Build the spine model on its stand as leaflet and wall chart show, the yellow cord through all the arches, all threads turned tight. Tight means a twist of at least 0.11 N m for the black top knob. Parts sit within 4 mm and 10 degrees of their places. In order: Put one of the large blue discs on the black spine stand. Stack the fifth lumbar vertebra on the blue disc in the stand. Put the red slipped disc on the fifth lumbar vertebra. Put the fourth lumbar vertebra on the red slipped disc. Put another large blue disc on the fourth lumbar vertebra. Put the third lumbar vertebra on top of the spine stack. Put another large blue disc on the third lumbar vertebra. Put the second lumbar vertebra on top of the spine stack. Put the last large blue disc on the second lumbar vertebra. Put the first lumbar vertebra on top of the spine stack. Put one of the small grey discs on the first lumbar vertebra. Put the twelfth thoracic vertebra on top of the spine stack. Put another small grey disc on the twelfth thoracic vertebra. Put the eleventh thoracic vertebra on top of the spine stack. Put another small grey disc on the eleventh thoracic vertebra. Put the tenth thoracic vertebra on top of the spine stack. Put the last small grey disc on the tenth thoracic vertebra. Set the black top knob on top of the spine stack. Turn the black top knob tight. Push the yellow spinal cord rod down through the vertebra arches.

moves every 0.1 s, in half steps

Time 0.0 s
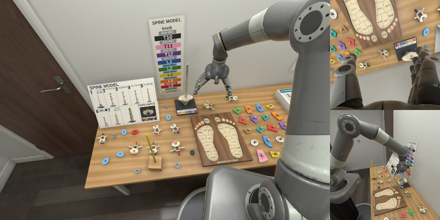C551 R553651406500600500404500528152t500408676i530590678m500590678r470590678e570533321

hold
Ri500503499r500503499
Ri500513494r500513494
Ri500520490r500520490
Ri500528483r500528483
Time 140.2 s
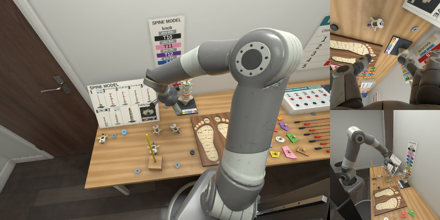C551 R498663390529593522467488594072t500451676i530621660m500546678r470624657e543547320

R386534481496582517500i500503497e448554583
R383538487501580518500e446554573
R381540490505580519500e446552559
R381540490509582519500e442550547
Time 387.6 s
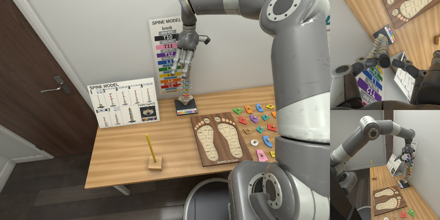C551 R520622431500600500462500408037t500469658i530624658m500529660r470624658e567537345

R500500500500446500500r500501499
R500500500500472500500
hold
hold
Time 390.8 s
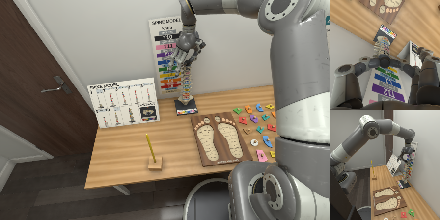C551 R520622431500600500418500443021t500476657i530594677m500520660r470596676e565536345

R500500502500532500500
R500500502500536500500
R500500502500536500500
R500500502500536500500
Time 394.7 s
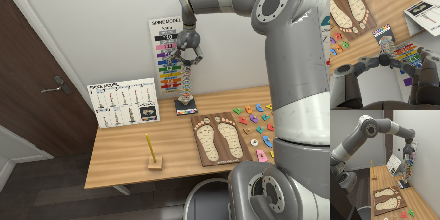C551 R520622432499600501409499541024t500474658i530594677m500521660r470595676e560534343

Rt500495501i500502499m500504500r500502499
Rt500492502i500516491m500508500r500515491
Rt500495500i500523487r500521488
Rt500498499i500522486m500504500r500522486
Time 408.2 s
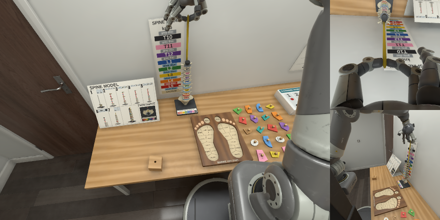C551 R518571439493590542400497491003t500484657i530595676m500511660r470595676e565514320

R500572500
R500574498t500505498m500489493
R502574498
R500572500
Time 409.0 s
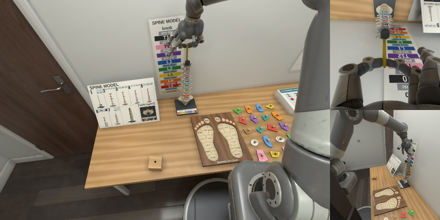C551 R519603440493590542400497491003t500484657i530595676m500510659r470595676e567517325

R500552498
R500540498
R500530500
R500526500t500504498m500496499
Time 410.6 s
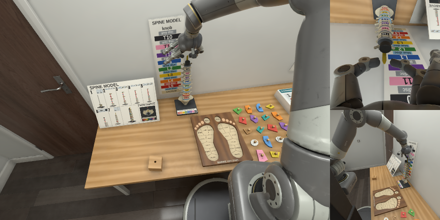C551 R519617440493590543400496491025t500475658i530621660m500523660r470621660e566520329

Rt500499500
Rt500501500m500499500
Rt500501500i500501499m500499500
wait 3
R501502492
R502504486
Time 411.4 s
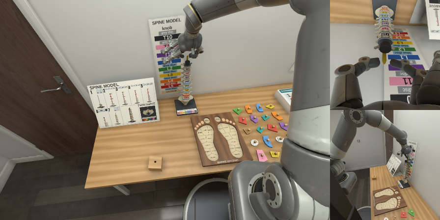C551 R519617440493590543400496491024t500475658i530624657m500523660r470624657e567519328

R504504485
R502504488
hold
hold
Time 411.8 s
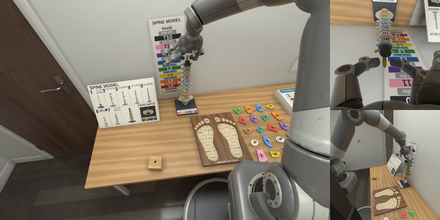C551 R519618437493590543400497491024t500475658i530624657m500523660r470624657e567518327

hold
Rt500504500m500495500
hold
Rt500504500m500495500
Rt500504500m500495500
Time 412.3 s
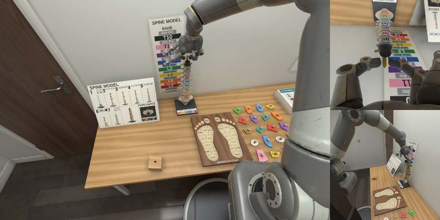C551 R519618437493590543400497491016t500479658i530624657m500518660r470624657e567518327

Rm500495500
Rt500503500m500495500
Rt500504500m500495500
Rt500504500m500495500
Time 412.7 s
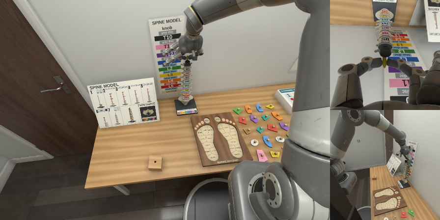C551 R519618437493590543400496491008t500482658i530624657m500513660r470624657e567518327

Rt500500499m500499499
Rt500501498i500498502m500495497r500498502
Rt500504497i500494505m500492495r500493506
Rt500506497i500493506m500490494
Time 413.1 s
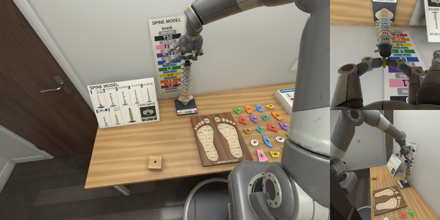C551 R519618437493590543400496491005t500482657i530623659m500511660r470622659e567518327

Ri500492506r500492506
Rt500506497i500492506m500490495r500492506
Ri500492506r500492506
Ri500492505r500492505
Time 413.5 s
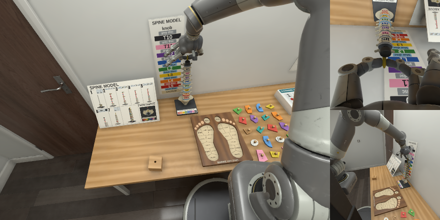C551 R519618437493590543400497491004t500483657i530614665m500510659r470614666e567518327

Ri500492505r500492505
Ri500492505r500492505
Ri500492505r500492505
R499498496i500492504r500492504
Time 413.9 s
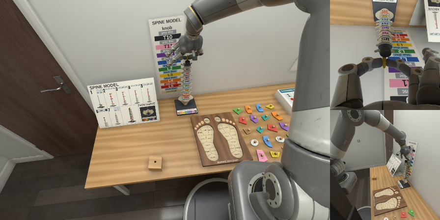C551 R519618437493590543400496491004t500483657i530603672m500510660r470603673e567518327

Ri500493504r500495502
Rt500506497i500494503r500497501
Rr500497501
hold
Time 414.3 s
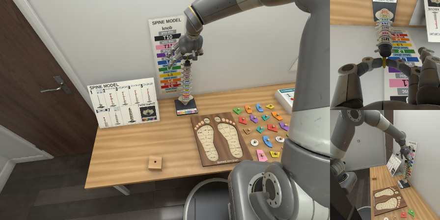C551 R519618437493590543400496491004t500483657i530596676m500510660r470597675e567518327

hold
R500498500
R499498504
R497498509
R498500512
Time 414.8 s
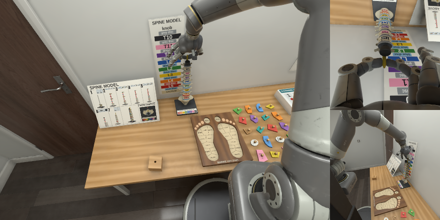C551 R519618438493590542400496491004t500483657i530595676m500510660r470595676e567519327

R500502512
R500500510
hold
hold
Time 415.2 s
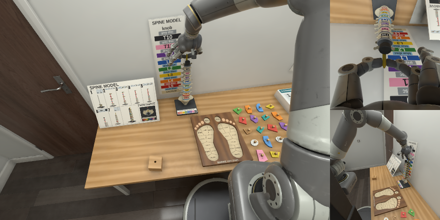C551 R518618440493590542400496491004t500483657i530595676m500510660r470595676e566520329

hold
R502498502
R501500504
hold
R500500502
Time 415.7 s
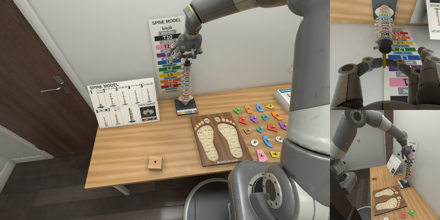C551 R519618441493590542400496491004t500483657i530595676m500510660r470595676e566520329

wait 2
Rt500504498m500493496
Rt500501500m500497499
Rt500499500m500501500
Rt500498500m500502500
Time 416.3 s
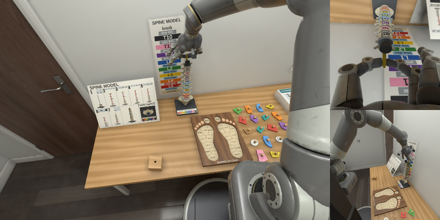C551 R519618441493590543400496491005t500483658i530595676m500511660r470595676e566520329

Rt500497500m500503500
Rt500495500m500504500
Rt500493500i500514492m500510500r500514493
Rt500495500i500519489r500520489
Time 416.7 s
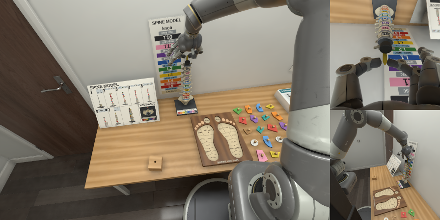C551 R519618441493590543400496491015t500478658i530598675m500516660r470598675e566520329

Ri500520488r500520488
Ri500517488r500515489
Ri500511491r500510492
Ri500507494r500507494
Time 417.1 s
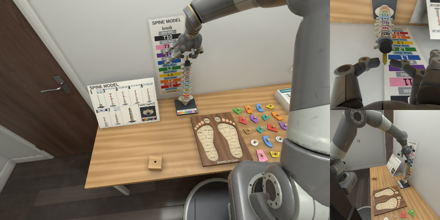C551 R519618441493590543400496491024t500475657i530621660m500522660r470620661e566520329

Rr500504496
Ri500502498
hold
Rr500501499
hold
R500498498t500496500m500504500
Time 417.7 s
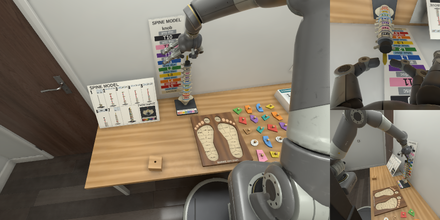C551 R519618441493590543400496491024t500475658i530624657m500522660r470624657e566520329

R499488494t500488501m500513501
R500474490t500485508m500516510
R504448483t500485512m500513510
R504426475m500510509
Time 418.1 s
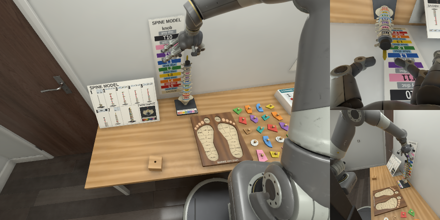C551 R519612439493590543400496491053t500462664i530624657m500538668r470624657e567518326

R504410471t500495505
R506408471t500498502
R505420477t500498501
R502436484t500497501
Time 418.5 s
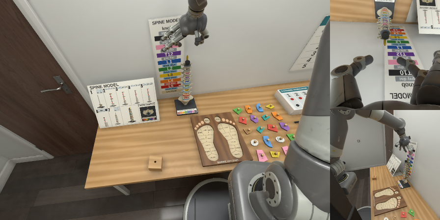C551 R520593433493590543401496491064t500456671i530624657m500543672r470624657e567511316

R500456490t500500499
R501474494
R502488498
hold
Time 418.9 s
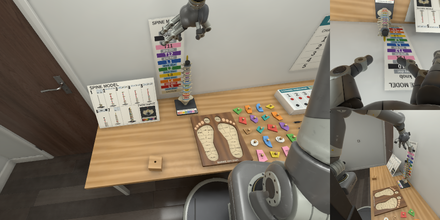C551 R520587431493590543400496491064t500455670i530624657m500543672r470624657e567509313

hold
hold
hold
R500514500t500504495m500491488e507504507
R500528500t500512488m500488488
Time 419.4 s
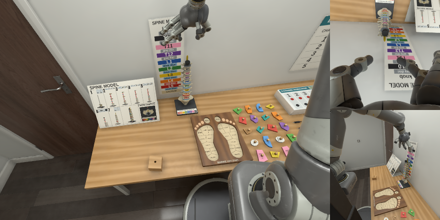C551 R520588431493590543400497491060t500457669i530624657m500540670r470624657e567510314

R498542502m500489491
R498548502m500490497
R498552500t500503497m500494499
R498550502t500502499m500494499
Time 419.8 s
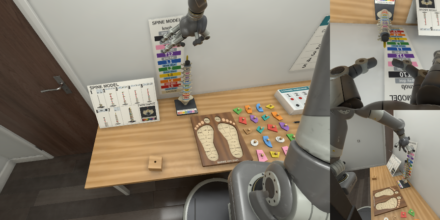C551 R520598432493590542400497491035t500469657i530624657m500527660r470624657e567511316

R498550502t500502501m500496500
R499550504t500505502
R499550508t500504501m500499500
R498548510t500505499i500497503m500496498r500497503
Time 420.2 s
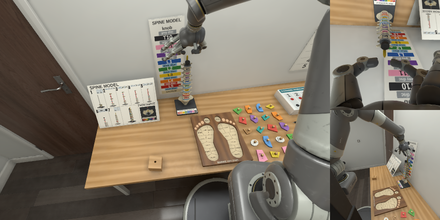C551 R520609433493590542400497491028t500472658i530624657m500523660r470624657e567514320

R496544515t500499500i500501500m500499500r500501500
R496538517t500501499i500498502m500495498r500498502
R498526510t500502501i500501499m500501501r500501499
R499514506t500502499i500499500m500498499r500499500
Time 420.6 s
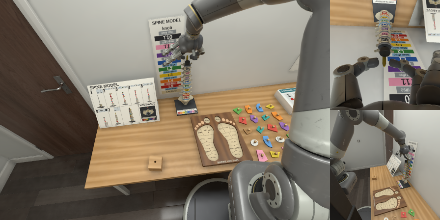C551 R519617436493590542400497491024t500473657i530623658m500520659r470623658e566517325

R500506502t500502500i500502498m500503501r500502498
Rt500501500
hold
hold
Rt500505500m500495500
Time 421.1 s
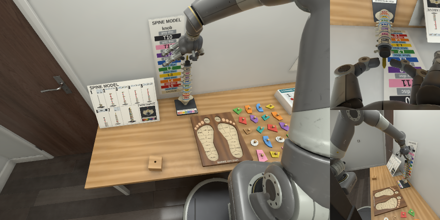C551 R519618436493590543400496491024t500475658i530625656m500522660r470625656e566518326

Rm500495500
Rt500505500
Rt500504500m500495500
Rm500495500
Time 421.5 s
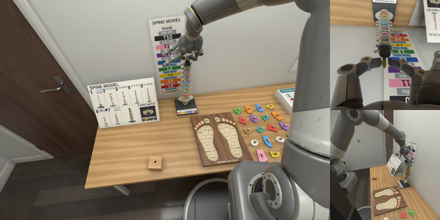C551 R519618436493590543400496491015t500480658i530625656m500518660r470625656e566518326

Rt500503500
Rt500504500m500495500
Rt500504500m500495500
Rt500500499i500499501m500499499r500499501
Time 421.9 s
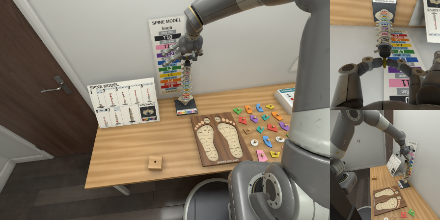C551 R519618436493590543400497491006t500483658i530625656m500513661r470625656e566518326

Rt500502498i500496504m500495497r500496504
Rt500504496i500493506m500491494r500493506
Rt500505497i500493506r500493506
Rt500506497i500492506m500490495r500492506
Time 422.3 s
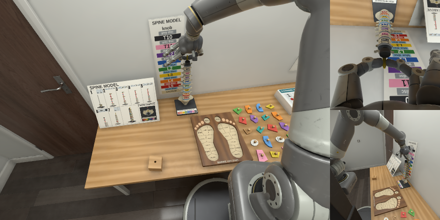C551 R519618436493590543400497491005t500483657i530619661m500512659r470619662e566518326

Ri500492506r500492506
Ri500492506r500492506
Ri500492505r500492505
Ri500492505r500492505
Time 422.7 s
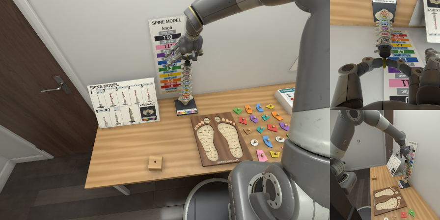C551 R519618436493590543400496491005t500483657i530608669m500511659r470608669e566518326

R501500504i500492505r500492505
R500500512i500492505r500492505
R499500518i500492504r500493504
R497500521
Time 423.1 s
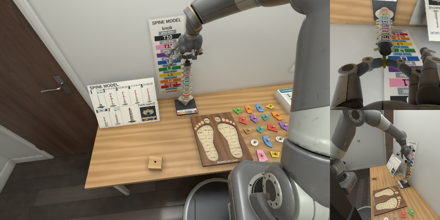C551 R519618439493590542400497491005t500483657i530599675m500511659r470600675e566519328

R498500514
Ri500497501r500498501
R501498504
hold
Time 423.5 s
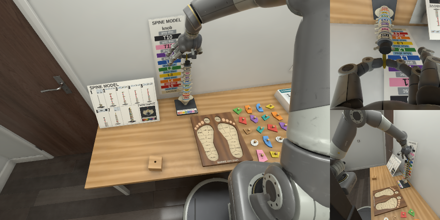C551 R518618440493590542400496491005t500483657i530595676m500511659r470598676e566520329

hold
hold
R500500500
hold
hold
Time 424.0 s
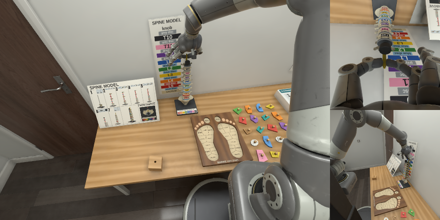C551 R518618440493590543400496491005t500483657i530595676m500512659r470597676e565520329

hold
Rt500505498m500492496
Rt500502499m500496498
Rt500499500m500500501
Rt500498500m500501500
Rt500497500m500503500
Rt500496500m500504499
Rt500492500i500511494m500509499r500510494
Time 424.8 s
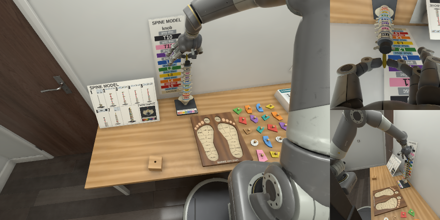C551 R519618440493590543400497491011t500480657i530595676m500514659r470597676e565520329

Rt500495500i500517491m500508500r500516490
Ri500517490m500506501r500520487
Ri500516490r500516489
Ri500514490r500512491
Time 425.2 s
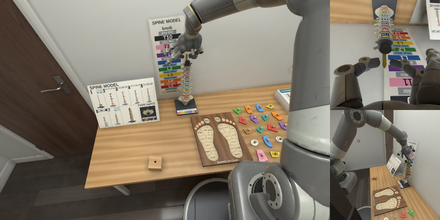C551 R519618440493590543400496491023t500476657i530614665m500522660r470617663e565520329

Rt500500501i500510492r500507494
Rt500500501
hold
Rr500504496
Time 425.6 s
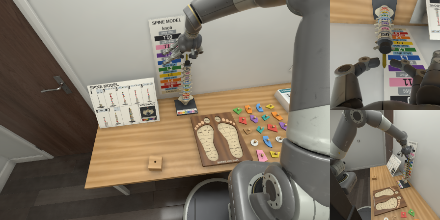C551 R519618440493590543400496491024t500475658i530624658m500522660r470621660e565520329

Rt500498500i500501499m500502500
R502492498t500490500m500510500
R501478494t500485505m500518510
R502456486t500484511m500518512
R505434477t500487511m500511510
